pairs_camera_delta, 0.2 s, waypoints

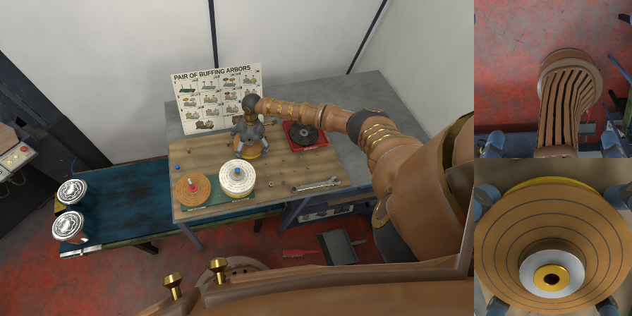R 57 -67 1136, 0 49 87, -55 73 -41, 143, tips 0 -83 179, 81 -1 179, 0 79 179, -81 -1 179. L -618 595 384, 0 50 87, -79 -53 30, 195, tips 0 110 179, 110 0 179, 0 -110 179, -110 0 179. Base. Head -17 60. Camera 988, 0 -49 -87

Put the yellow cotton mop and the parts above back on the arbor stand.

R: position x=+0 y=-18 z=-30 grip=-15 thumb thumb_x=+0 thumb_y=+20 thumb_z=+0 index index_x=-35 index_y=+0 index_z=-3 middle middle_x=+0 middle_y=-31 middle_z=-3 ring ring_x=+33 ring_y=+0 ring_z=-3 | L: position x=+0 y=+0 z=+0 | base forward=+0 left=+0 turn_left=+0.0
